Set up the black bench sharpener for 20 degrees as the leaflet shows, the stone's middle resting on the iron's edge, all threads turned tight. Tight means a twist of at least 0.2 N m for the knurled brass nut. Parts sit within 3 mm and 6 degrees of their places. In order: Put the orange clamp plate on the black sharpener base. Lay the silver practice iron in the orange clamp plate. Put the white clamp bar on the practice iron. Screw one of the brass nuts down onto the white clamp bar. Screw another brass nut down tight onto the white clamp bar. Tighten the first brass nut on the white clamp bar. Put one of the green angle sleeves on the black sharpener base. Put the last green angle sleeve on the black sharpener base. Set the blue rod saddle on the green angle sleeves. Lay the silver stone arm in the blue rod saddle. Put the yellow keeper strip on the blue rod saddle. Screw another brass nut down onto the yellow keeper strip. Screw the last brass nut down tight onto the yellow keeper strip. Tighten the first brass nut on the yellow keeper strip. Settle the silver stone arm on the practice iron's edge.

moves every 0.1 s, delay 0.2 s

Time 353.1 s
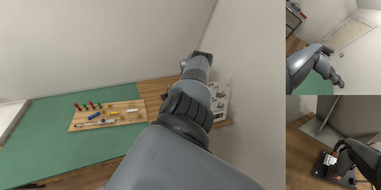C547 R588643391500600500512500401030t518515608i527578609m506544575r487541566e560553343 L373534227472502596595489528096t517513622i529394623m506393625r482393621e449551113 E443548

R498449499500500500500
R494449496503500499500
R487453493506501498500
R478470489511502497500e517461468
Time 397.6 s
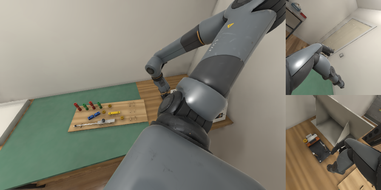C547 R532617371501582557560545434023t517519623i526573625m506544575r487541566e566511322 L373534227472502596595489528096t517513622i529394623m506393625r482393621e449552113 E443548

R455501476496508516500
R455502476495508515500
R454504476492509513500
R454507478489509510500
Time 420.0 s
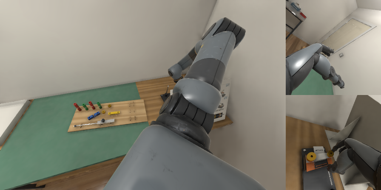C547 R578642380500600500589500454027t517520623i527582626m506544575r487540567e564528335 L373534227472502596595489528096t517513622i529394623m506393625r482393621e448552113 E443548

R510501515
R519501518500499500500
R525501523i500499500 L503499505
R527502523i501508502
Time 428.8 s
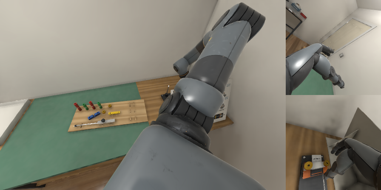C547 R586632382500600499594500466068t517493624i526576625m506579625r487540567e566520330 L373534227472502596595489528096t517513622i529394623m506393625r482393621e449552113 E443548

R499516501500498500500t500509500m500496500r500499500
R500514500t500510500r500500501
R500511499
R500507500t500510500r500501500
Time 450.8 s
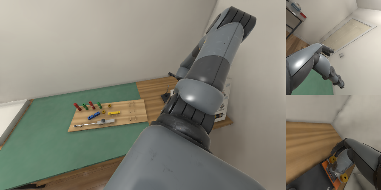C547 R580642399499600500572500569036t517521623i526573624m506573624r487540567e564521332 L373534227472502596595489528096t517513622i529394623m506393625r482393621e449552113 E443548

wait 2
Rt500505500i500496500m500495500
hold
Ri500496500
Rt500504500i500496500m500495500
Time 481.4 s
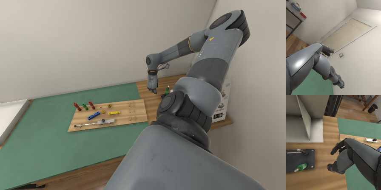C547 R524626377525590536470542415020t517521623i526571625m506544575r487540566e565523332 L373534227472502596595489528096t517513622i529394623m506393625r482393621e449553113 E443548

R478496489506508516500
R476497489505509516500
R473497490505509515500
R470497491504510514500
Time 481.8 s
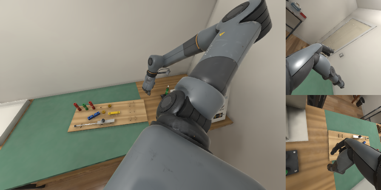C547 R513624372508590543450541424020t517521623i526571625m506544575r487540566e568517326 L373534227472502596595489528096t517513622i529394623m506393625r482393621e449553113 E443548

R468497492503511514500
R465497493502512514500
R463498494502513513500
R462498495502514512500
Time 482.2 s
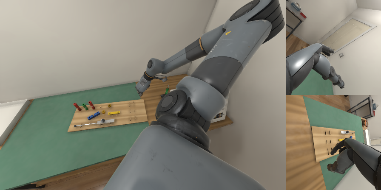C547 R499623368495588548430531436020t517521623i526571625m506544575r487540566e571517323 L373534227472502596595489528096t517513622i529394623m506393625r482393621e449552113 E443548

R461498495501513512500
R460498495501513512500
R460498495501514512500
R461498494501514513500
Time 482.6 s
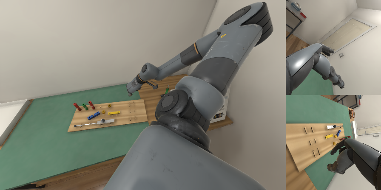C547 R482622365489585551414518452020t517521623i526571625m506544575r487540566e570520327 L373534227472502596595489528096t517513622i529394623m506393625r482393621e449552113 E443548

R460497494500513513500
R459497495500512513500
R460499495499513513500
R460499495498513512500
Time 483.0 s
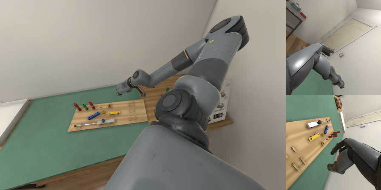C547 R465621363485583554404500472020t517521623i526571625m506544575r487540566e566528334 L373534227472502596595489528096t517513622i529394623m506393625r482393621e449552113 E443548

R461499496495512511500
R464500497492512510500
R467502497489511509500
R470504498487510507500
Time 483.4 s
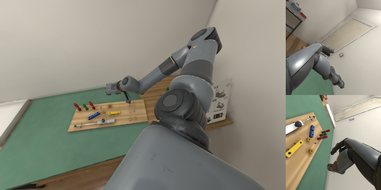C547 R448620361481582554402482492020t517521623i526571625m506544575r487540566e556536343 L373534227472502596595489528096t517513622i529394623m506393625r482393621e449552113 E443548

R472504499486509505500
R474504499485509504500
R475504499485509504500
R475504499485509504500
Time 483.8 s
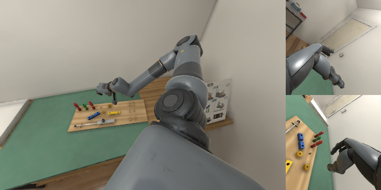C547 R434622359479589540405473512020t517521623i526571625m506544575r487540566e546543348 L373534227472502596595489528096t517513622i529394623m506393625r482393621e449552113 E443548

R474504500485509503500
R474504500485509502500
R475504499485510501500
R475504499485510501500
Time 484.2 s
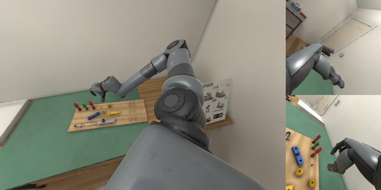C547 R422624358479596520409473532020t517521623i526571625m506544575r487540566e536548351 L373534227472502596595489528096t517513622i529394623m506393625r482393621e449552113 E443548

R475505499485510501500
R475505500485510500500
R474505500485510499500
R475505500486509499500
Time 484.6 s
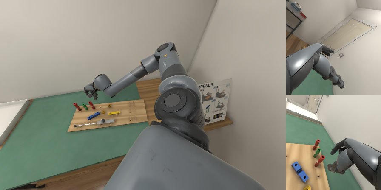C547 R411627357480598500416482551020t517521623i526571625m506544575r487540566e526551352 L373534227472502596595489528096t517513622i529394623m506393625r482393621e449552113 E443548

R476506500486509498500
R479508499488508498500
R483510499490506498500
R489511500493504499500
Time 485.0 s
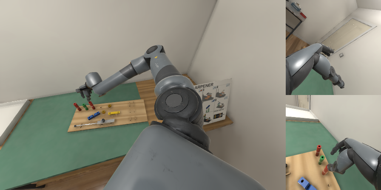C547 R400629356481596480424498565020t517521623i526571625m506544575r487540566e514553351 L373534227472502596595489528096t517513622i529394623m506393625r482393621e449552113 E443548

R494510501497503500500
R498508500
R500504500
R500502500500500500500
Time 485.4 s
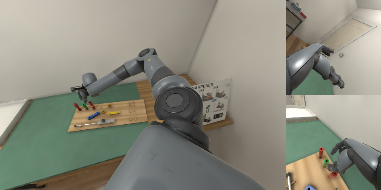C547 R394634355481594471429507570020t517521623i526571625m506544575r487540566e507556350 L373534227472502596595489528096t517513622i529394623m506393625r482393621e449552113 E443548

hold
hold
hold
R499506498
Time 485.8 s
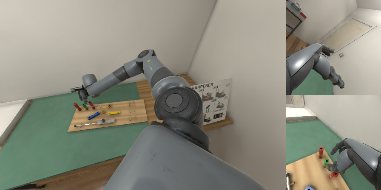C547 R394635355481594471429507570020t517521623i526571625m506544575r487540566e507557350 L373534227472502596595489528096t517513622i529394623m506393625r482393621e449552113 E443548

R498512496
R497514496501500499500e494506497
R496514496e492505497
R497512496500500500500
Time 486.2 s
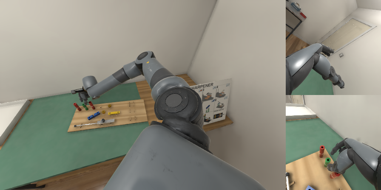C547 R393639354481594471429507570020t517521623i526571625m506544575r487540566e506559349 L373534227472502596595489528096t517513622i529394623m506393625r482393621e449553113 E443548

R498508497
R500503499
R501502500
R500501500
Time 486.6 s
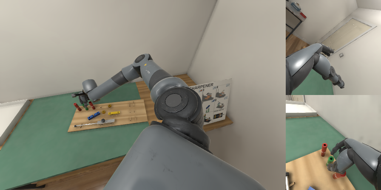C547 R392643353482594471429507570020t517521623i526571625m506544575r487540566e503561348 L373534227472502596595489528096t517513622i529394623m506393625r482393621e449553113 E443548

hold
hold
hold
hold
Rt500504500i500496500
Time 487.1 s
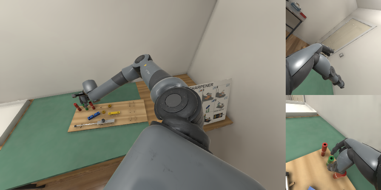C547 R392644353481594472429507570020t517521623i526571625m506544575r487540566e503562348 L373534227472502596595489528096t517513622i529394623m506393625r482393621e449553113 E443548

hold
Rt500504500
Rt500503500i500496500
Rt500503500
Rt500503500i500496500
Rt500503500i500496500
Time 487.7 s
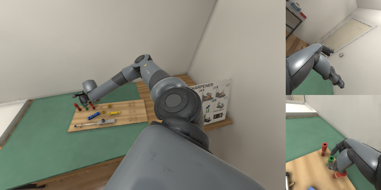C547 R392644353481594472429507570012t517526623i525566625m506544575r487540566e503562348 L373534227472502596595489528096t517513622i529394623m506393625r482393621e449553113 E443548

Rt500503500i500496500
Rt500503500i500496500
Rt500499500i500499500
Rt501505499i500496499m500500499r500500499
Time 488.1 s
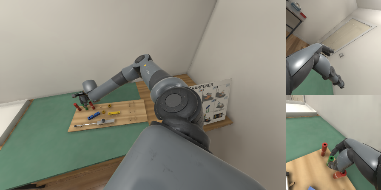C547 R392644353481594472429507570008t517529623i525562625m506544575r487540566e503562348 L373534227472502596595489528096t517513622i529394623m506393625r482393621e449553113 E443548

Rt501510497i499491496m500500497r500500497
Rt501513497i499489496
Rm500500497r500500497
Rt502512497i499489497m500500497r500500497
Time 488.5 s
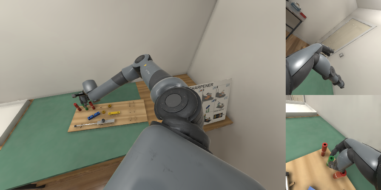C547 R392644353481594472429507570006t517530623i525561624m506544573r487541565e503562348 L373534227472502596595489528096t517513622i529394623m506393625r482393621e449553113 E443548

Ri499489496m500500497
Ri499488496m500500497r500500497
hold
Rm500500497r500501497
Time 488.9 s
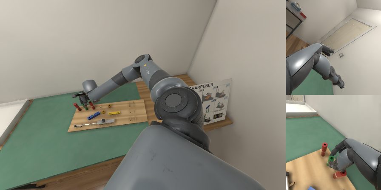C547 R392644353481594472429507570005t516531623i525560624m506544569r487541561e503562348 L373534227472502596595489528096t517513622i529394623m506393625r482393621e449553113 E443548

R500499500
R500498500
R500492500m500500497r500501498
R501484500
R503474500501499500500
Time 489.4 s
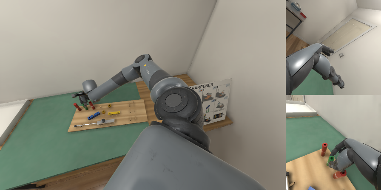C547 R392643353481594472429507570005t516531623i525560624m506544566r487542558e503562348 L373534227472502596595489528096t517513622i529394623m506393625r482393621e449553113 E443548

R507465501502498500500
R515460503504497501500
R527461505507494501500e532472505
R537467507509491501500
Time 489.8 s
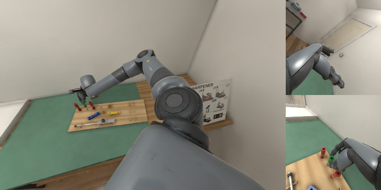C547 R394633353482594473428506569005t516531623i525560624m506544564r486542556e507556350 L373534227472502596595489528096t517513622i529394623m506393625r482393621e449553113 E443548

R545474509511490501500
R549481510512489500500
R550484510512488500500
R551487509512487499500
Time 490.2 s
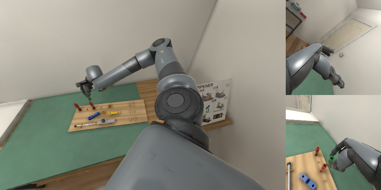C547 R409618357482597484421495561005t516531623i525560624m506544563r486542556e524545352 L373535227472502596595489528096t517513622i529394623m506393625r482393621e449553113 E443548

R552489508512486497500
R551491507510485496500
R552494506508485495500
R551496505507485493500
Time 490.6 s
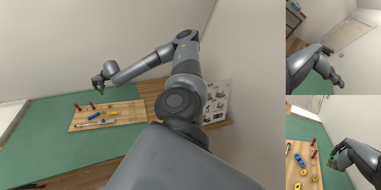C547 R431612362485599500411486543005t516531623i525560624m506544563r486542556e546537347 L373535227472502596595489528096t517513622i529394623m506393625r482393621e449553113 E443548

R551499504506485492500
R550500503506484491500
R550501503505484490500t504512497m500501500r500501500e526494476
R550501503504484489500
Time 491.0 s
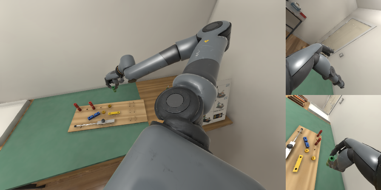C547 R454610365493599509402491520005t516531623i525560624m506544563r486542556e562529337 L373535227472502596595489528096t517513622i529394623m506393625r482393621e449553113 E443548

R550501502503484489500
R550501502502484489500
R549500502501484490500
R550500503500484490500
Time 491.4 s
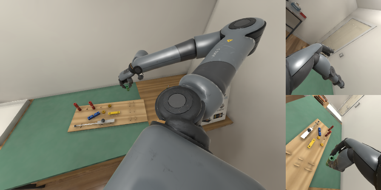C547 R477609367504599517400505496005t517531623i525560624m506545563r486543556e573526327 L373534227472502596595489528096t517513622i529394623m506393625r482393621e449552113 E443548

R552499504499484489500
R552499505496484490500
R551498507493485491500e506506494
R549497507490486492500
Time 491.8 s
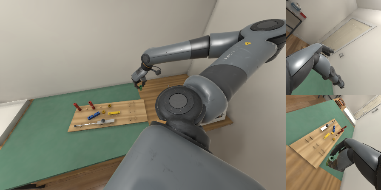C547 R499609368514597520406520473005t518531623i525560624m506545563r486543556e580526318 L373534227472502596595489528096t517513622i529394623m506393625r482393621e449552113 E443548

R547496507488487493500
R547495508486487494500t501512496i499489496
R545496508486487495500
R544496508486488496500
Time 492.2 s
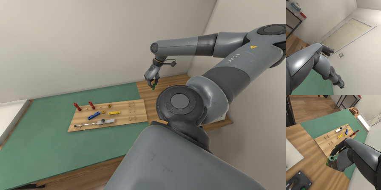C547 R521608371522597512417525450005t518531623i525560624m506545563r486543556e582527316 L373534227472502596595489528096t517513622i529394623m506393625r482393621e449552113 E443548

R544496507486488496500
R541499507487489496500
R535502506489490497500
R525505504492493498500
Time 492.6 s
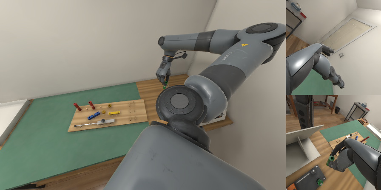C547 R541606373527596496429517431005t517531623i525560624m506545563r486543556e579528321 L373534227472502596595489528096t517513622i529394623m506393625r482393621e449553113 E443548

R514508503495496499500
R507507501
R504505500499499499500
R502503500
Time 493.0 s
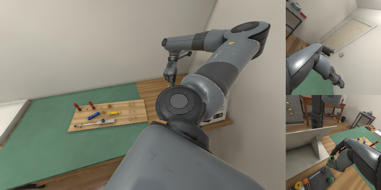C547 R552608375530595487438509422005t517531623i525560624m506545563r486543556e575528326 L373534227472502596595489528096t517513622i529394623m506393625r482393621e449552113 E443548

hold
hold
R500500500
hold
hold
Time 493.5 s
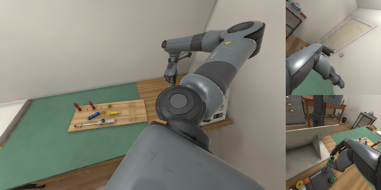C547 R553609375531594487439509422005t517531623i525560624m506545563r486543556e574528327 L373534227472502596595489528096t517513622i529394623m506393625r482393621e449552113 E443548

R500501500
R500503501
R500505501499500500500
R501505501
R501505501
R500505500
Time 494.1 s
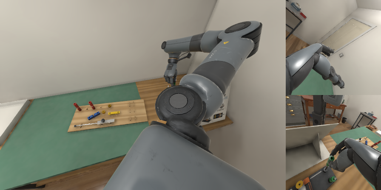C547 R553611376531594486438508422005t517531623i525560624m506545563r486543556e573528328 L373534227472502596595489528096t517513622i529394623m506393625r482393621e449552113 E443548

R500505500
R500504500
R500504500
R500505500
